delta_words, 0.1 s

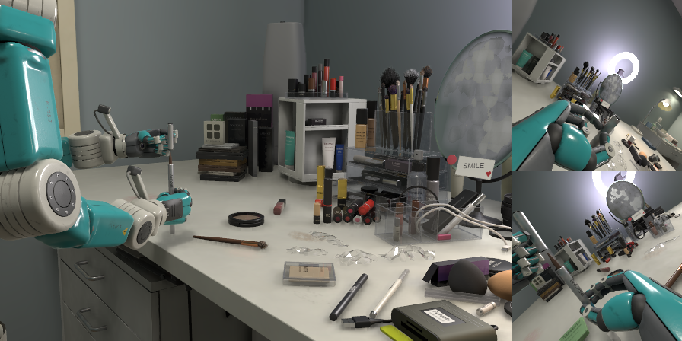R -144 197 922, -25 0 97, 97 0 25, 5, tips 10 22 82, 16 37 82, 5 37 83, -6 28 38, -14 27 34. L -144 99 932, 75 -6 -66, -66 9 -75, 1, tips 12 -21 72, 13 -35 73, 4 -29 44, -6 -28 39, -14 -27 35. Camera 1008, 0 16 99, 100 0 0

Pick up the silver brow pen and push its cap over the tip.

R right 0 tipaway 0 close 5t499508498i498496499m500497499r500500500l500500500 L left 1 down 1 near 3 tipright 1 close 1t500495498i501504497m500500500r500500500l500500500
